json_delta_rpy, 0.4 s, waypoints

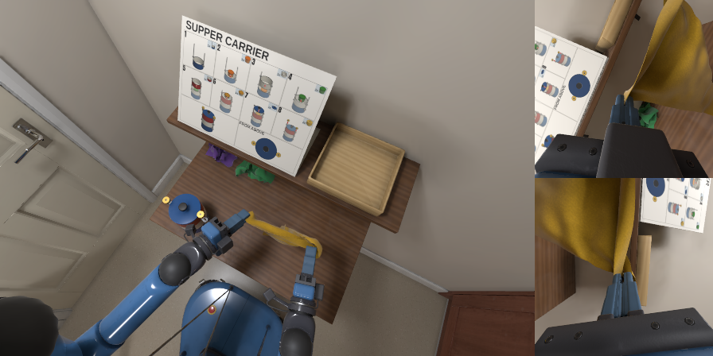R 440 -122 310, 97 24 -10, 5 21 98, 4. L 442 88 311, 92 -32 -22, -30 -24 -92, 2. Base. Camera 293 -51 1037, 36 17 -92, 47 -88 2

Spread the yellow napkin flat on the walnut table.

{"right": {"position": {"x": 0.1, "y": 0.0, "z": 0.8}, "grip": 0.03}, "left": {"position": {"x": -0.1, "y": 0.1, "z": 0.9}, "rotation": {"roll": 0.1, "pitch": 0.0, "yaw": 0.0}, "grip": 0.00}, "base": {"forward": 0.0, "left": -0.1, "turn_left": 0.0}}
